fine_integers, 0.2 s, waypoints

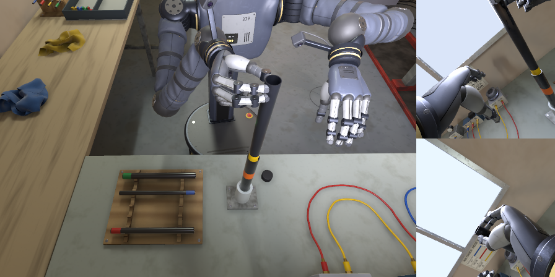R 655 -92 1257, 70 70 17, 71 -71 0, 19, tips 16 28 124, 24 61 125, 6 62 125, -9 40 59, -20 38 54. L 653 74 1111, 47 -16 -87, -82 28 -50, 96, tips 15 12 123, 21 -106 124, 4 -106 125, -13 -107 122, -28 -104 102. Base. Camera 927 -221 1530, -56 7 -83, 14 99 -1
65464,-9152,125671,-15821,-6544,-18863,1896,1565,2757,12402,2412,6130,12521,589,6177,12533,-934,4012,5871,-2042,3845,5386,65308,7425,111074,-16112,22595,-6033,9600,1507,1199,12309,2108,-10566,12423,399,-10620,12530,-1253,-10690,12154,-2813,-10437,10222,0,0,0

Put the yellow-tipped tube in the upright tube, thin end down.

65487,-9147,125352,-15822,-6540,-18860,443,1826,5315,11466,2177,4781,12025,538,4983,11987,-951,4039,5834,-1991,3830,5396,65302,7411,111078,-16112,22595,-6035,9600,1507,1199,12309,2108,-10565,12424,399,-10619,12530,-1253,-10689,12154,-2813,-10437,10222,1,0,1
